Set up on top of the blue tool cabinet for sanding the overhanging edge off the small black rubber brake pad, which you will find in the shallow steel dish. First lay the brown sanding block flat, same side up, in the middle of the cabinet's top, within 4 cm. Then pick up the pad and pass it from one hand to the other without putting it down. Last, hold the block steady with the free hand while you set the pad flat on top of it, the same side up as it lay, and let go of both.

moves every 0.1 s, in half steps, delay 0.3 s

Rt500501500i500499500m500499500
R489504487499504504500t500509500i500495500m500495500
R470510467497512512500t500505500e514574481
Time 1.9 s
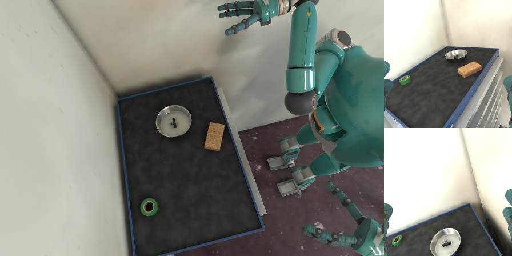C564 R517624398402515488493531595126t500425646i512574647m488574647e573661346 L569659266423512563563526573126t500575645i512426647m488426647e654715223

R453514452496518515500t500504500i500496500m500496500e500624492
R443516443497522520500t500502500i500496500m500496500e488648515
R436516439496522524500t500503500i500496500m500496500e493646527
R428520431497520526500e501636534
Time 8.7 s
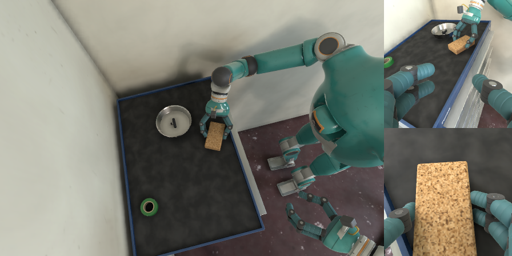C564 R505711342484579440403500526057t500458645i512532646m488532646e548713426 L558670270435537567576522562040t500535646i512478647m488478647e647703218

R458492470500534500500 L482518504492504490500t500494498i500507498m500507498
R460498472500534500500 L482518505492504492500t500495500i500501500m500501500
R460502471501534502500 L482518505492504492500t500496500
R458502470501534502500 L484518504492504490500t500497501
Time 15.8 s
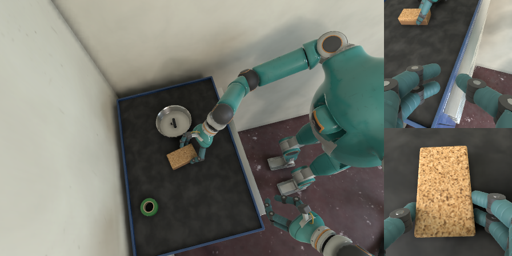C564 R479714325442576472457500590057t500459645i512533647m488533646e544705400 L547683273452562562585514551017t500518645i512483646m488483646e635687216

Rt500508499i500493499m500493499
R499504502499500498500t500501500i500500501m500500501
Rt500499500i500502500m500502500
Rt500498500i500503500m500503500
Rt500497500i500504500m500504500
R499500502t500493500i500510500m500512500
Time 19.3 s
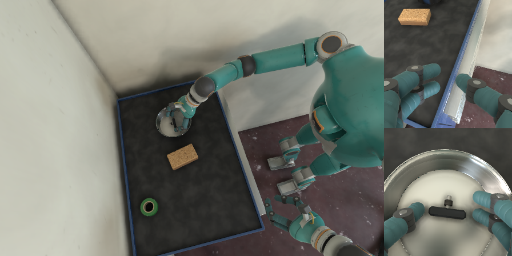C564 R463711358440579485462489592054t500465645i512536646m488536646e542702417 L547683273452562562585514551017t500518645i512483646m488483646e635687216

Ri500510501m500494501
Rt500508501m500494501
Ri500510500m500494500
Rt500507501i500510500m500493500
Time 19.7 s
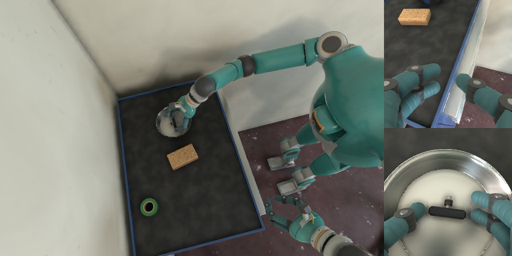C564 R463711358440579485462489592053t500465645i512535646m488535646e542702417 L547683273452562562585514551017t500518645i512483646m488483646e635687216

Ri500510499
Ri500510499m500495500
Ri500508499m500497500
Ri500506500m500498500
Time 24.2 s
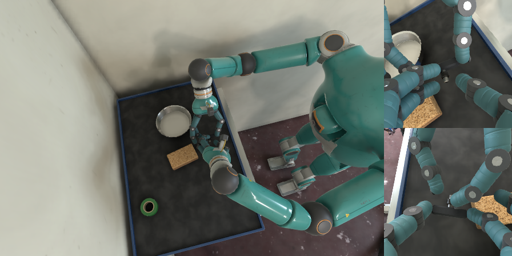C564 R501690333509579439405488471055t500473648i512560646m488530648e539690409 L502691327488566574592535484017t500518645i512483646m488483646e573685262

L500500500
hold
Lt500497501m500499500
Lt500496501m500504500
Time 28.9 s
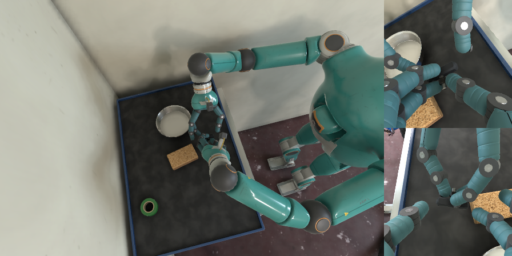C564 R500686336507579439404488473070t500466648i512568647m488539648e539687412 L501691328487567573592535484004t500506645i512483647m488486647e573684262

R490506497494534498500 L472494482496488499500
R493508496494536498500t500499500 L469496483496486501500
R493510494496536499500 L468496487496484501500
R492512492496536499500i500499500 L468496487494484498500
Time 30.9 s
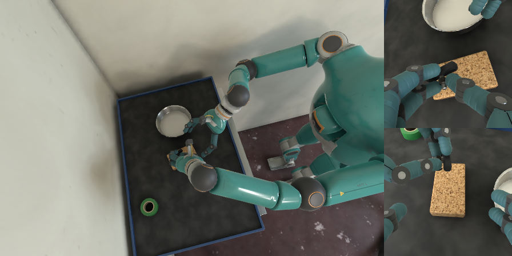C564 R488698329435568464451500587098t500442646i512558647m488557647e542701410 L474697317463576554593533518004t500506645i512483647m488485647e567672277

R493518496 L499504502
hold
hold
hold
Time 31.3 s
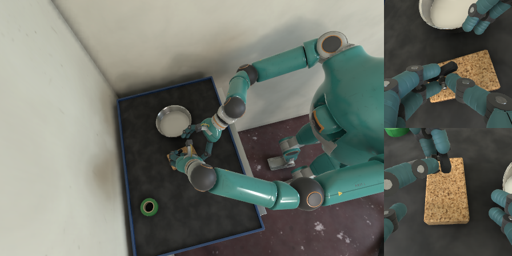C564 R484706327433568468457501590098t500442646i512558647m488557647e543705407 L473700318463576554593533518004t500506645i512483647m488485647e567674277

R496512499500502500500t500506500i500492500m500493500 L502504501
R493524496t500510500i500489500m500489500 L501508502499500502500
R493530494i500489500m500489500 L501512502497500503500
R495528496t500507500i500489500m500489500 L501512502496500505500
R497524497t500505500i500488500m500489500 L501512502496500505500
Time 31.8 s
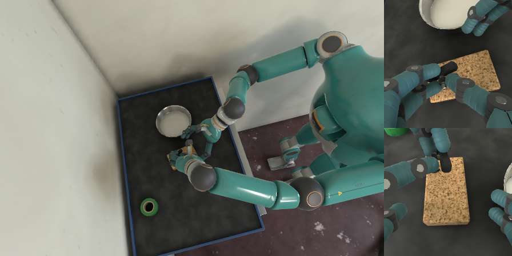C564 R483707326433567469458500591095t500443646i512556647m488556647e544706406 L474700318463576554593533518004t500506645i512483647m488485647e567674277

R499516498t500505500i500488500m500488500 L501514504496500505500
R498508499t500506500i500488500m500488500 L501514504496500505500
Rt500508500i500495500m500495500 L501514502496500505500
Rt500511500i500495500m500495500 L502512501
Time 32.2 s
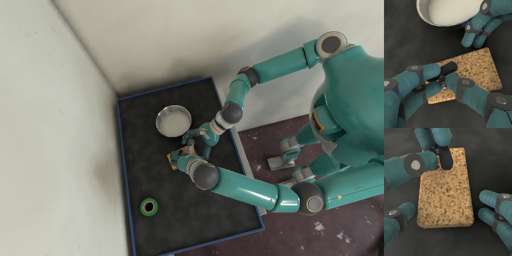C564 R482713326433567469458500591072t500453646i512542647m488542647e545709406 L474703319460576552592536517004t500506645i512483647m488485647e568678274

Rt500502499i500497499m500498499 L500512500498500501500
Rt500505499i500492498m500493499 L499510502
Rt500510498i500487497m500489498 L499508502
Rt500513498m500489498 L500506500
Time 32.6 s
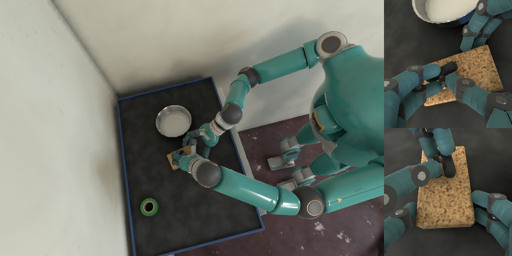C564 R482714326433567469458500591059t500459646i512535647m488535647e545709406 L474706319458576550590540516004t500506645i512483647m488485647e569681272

Rt500514498i500487498m500489498 L501506498
hold
hold
hold
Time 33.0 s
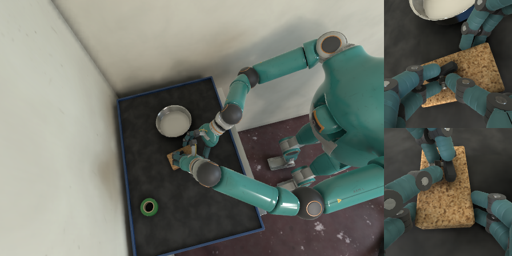C564 R481714326433567469458500591057t500459645i512533646m488534646e545709406 L474708320458576550590540516004t500506645i512483647m488485647e569682271

L500502500t500501500m500504499
Lt500499500m500501500
Lt500502500i500498500m500499500
L500500500t500503500i500497500m500497500
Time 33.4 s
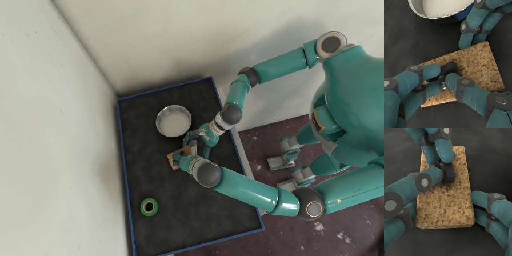C564 R481714326433567469458500591057t500459645i512533646m488533646e545709406 L474708320458576550590540516004t500506645i512483647m488485647e569682271

Lt500505500i500495500m500496499
Lt500514501i500492500m500493499
Lt500516501i500495500m500495499
Lt500517501i500499500m500499500
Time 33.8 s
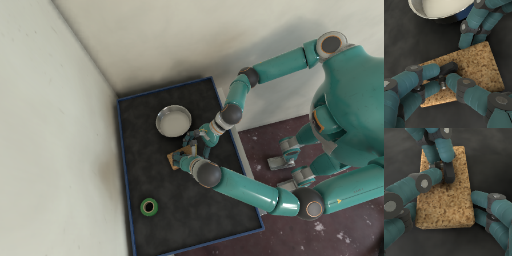C564 R482714326433567469458500591057t500459645i512533646m488533646e545709406 L474708320458576550590540516007t500507644i512482647m488483648e569682271

Rt500510499i500491499m500492499 L501500498t500515502i500504500
Rt500503500i500497500m500497500 L504488495t500514502m500502500
Rt500499500i500501500m500501500 L509470490t500512502
Rt500498500i500502500m500502500 L513448483t500507502
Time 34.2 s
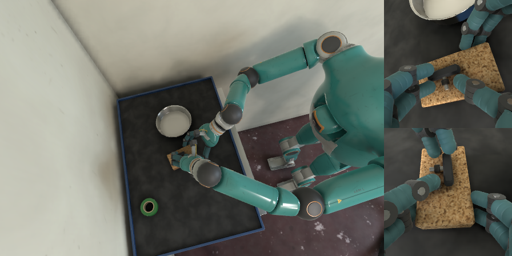C564 R482714326433567469458500591057t500459645i512533646m488533646e545709406 L474708320457576550590540516022t500516643i512476647m488478647e569682271

Rt500497500i500503500m500504500 L519432476t500496501
Rt500496500i500504500m500505500 L524428473t500492500
R501498502t500492500i500511500m500514500 L525428469t500492499
R511476507t500495500m500516500 L522436471
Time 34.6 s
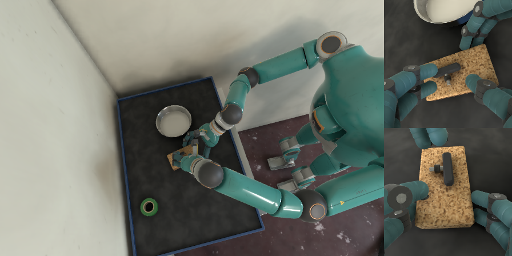C564 R482714325433567469458500591060t500457645i512534647m488534646e545709406 L476701317458576550590540516033t500530646i512480647m488480647e569679269

R522450510t500499500 L521448477
R538426514m500503500 L515462483t500499500
R546418521m500498500 L509476488
R544422522i500501500e486464505 L505488495
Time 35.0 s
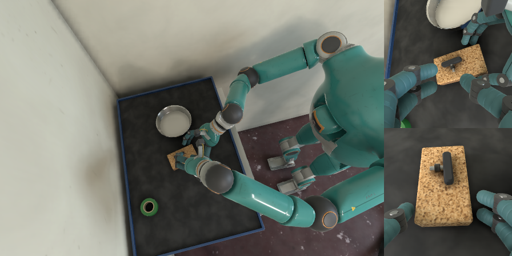C564 R483712326433568469458500591076t500451645i512543647m488545646e545709407 L481686311457576549590540516025t500522645i512480647m488480647e572672263

R538432519e487464503
R532452513
R520468510
R509484505
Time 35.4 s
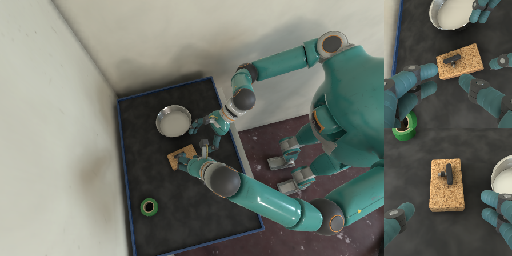C564 R492695330433567469458501591077t500452645i512546647m488548646e542702407 L484680308458576550590540516024t500521645i512480647m488480647e573669261

hold
hold
hold
hold
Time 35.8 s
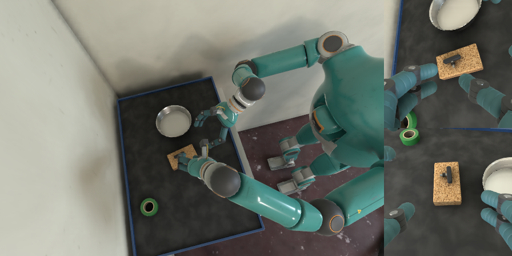C564 R497688332433567469458501591077t500452645i512546647m488547646e541698407 L484680308458576550590540516024t500521645i512480647m488480647e573669261

hold
hold
hold
hold
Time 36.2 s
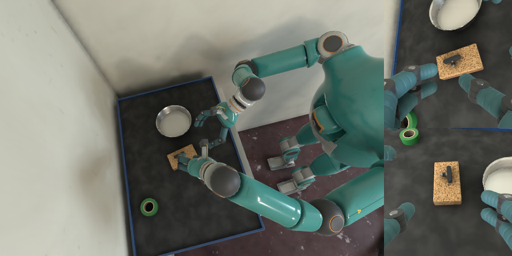C564 R497688332433567469458501591077t500452645i512546647m488547646e541698407 L484680308458576550590540516024t500521645i512480647m488480647e573669261

hold
hold
hold
hold
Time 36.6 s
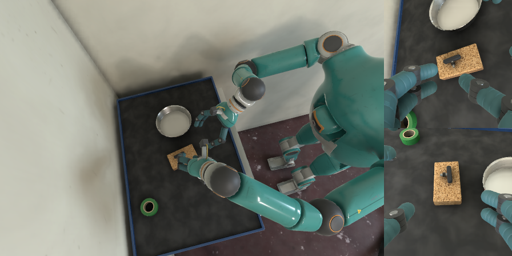C564 R497688332433567469458501591077t500452645i512546647m488547646e541698407 L484680308458576550590540516024t500521645i512480647m488480647e573669261

done
